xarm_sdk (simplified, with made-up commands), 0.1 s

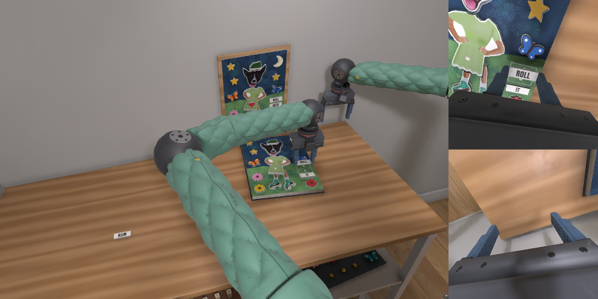R 949 -296 82, 0 0 -100, 20 98 0, 99. L 785 -72 49, 0 0 -100, -18 -98 0, 52. Base. Camera 5 417 835, 76 -19 -63, -29 -96 -7
right.set_servo_cartesian([948.8, -295.8, 82.1, -180.0, 0.0, 168.4])
right.set_gripper_position(763)
left.set_servo_cartesian([784.7, -72.3, 49.1, -179.8, -0.2, -10.3])
left.set_gripper_position(402)
base.move(0.0, 0.0, 0.0)

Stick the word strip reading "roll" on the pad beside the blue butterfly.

right.set_servo_cartesian([948.8, -295.5, 82.6, -179.9, 0.1, 168.4])
left.set_servo_cartesian([784.8, -72.3, 47.4, -180.0, 0.3, -11.7])
left.set_gripper_position(372)
base.move(0.0, -0.1, 0.0)
